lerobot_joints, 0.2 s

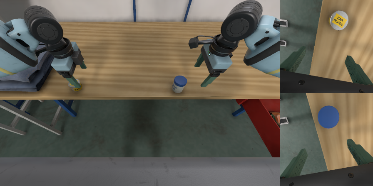R joints 103 47 -65 105 78 -102 -37, 527 -248 936, 11 1 -99, 99 1 11, 90. L joints 106 47 -70 103 79 -99 -37, 532 249 923, 10 0 -100, 100 0 10, 89. Torso joints 384. Base. Head 0 55. Camera 194 1 1276, 57 0 -82, 0 -100 0
{"right_j1.pos": 103.1, "right_j2.pos": 46.7, "right_j3.pos": -64.5, "right_j4.pos": 105.0, "right_j5.pos": 78.3, "right_j6.pos": -102.1, "right_j7.pos": -36.9, "right_grip.pos": 82, "left_j1.pos": 105.6, "left_j2.pos": 46.9, "left_j3.pos": -70.0, "left_j4.pos": 103.4, "left_j5.pos": 79.1, "left_j6.pos": -98.7, "left_j7.pos": -36.6, "left_grip.pos": 81, "t1.pos": 384.1, "forward.pos": 0.0, "left.pos": 0.0, "turn_left.pos": 0.0, "pan.pos": 0.0, "tilt.pos": 55.0}

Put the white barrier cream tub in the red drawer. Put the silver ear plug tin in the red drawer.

{"right_j1.pos": 103.1, "right_j2.pos": 46.8, "right_j3.pos": -64.5, "right_j4.pos": 105.0, "right_j5.pos": 78.3, "right_j6.pos": -102.1, "right_j7.pos": -36.8, "right_grip.pos": 82, "left_j1.pos": 105.6, "left_j2.pos": 46.9, "left_j3.pos": -70.0, "left_j4.pos": 103.4, "left_j5.pos": 79.1, "left_j6.pos": -98.7, "left_j7.pos": -36.6, "left_grip.pos": 81, "t1.pos": 384.1, "forward.pos": 3.3, "left.pos": 18.2, "turn_left.pos": 0.1, "pan.pos": 0.0, "tilt.pos": 55.0}
